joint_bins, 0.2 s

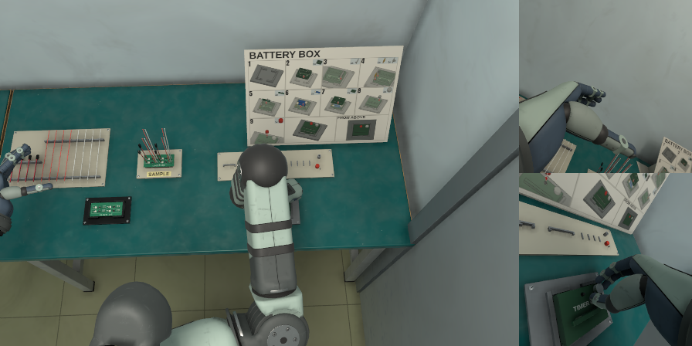R joints 126 12 1 122 41 13 66, 411 -376 42, 0 0 -100, 30 -95 0, 15, tips 13 25 104, 20 53 106, 6 53 105, -8 34 56. L joints 144 68 31 126 -14 13 1, 525 148 388, 29 -95 -9, -95 -28 -13, 81, tips 13 10 103, 18 -89 104, 3 -89 105, -11 -90 102. Torso joints 698. Base. Camera -4 -146 1279, 38 -14 -92, -33 -94 0

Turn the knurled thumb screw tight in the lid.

128 128 128 128 128 128 128 25 128 129 128 128 125 128 128 128 128 128 128 128 128 128 128 128 128 128 128 255 128 128 128 128 128 128 128 128 128 128 128 128 128 128 128 128
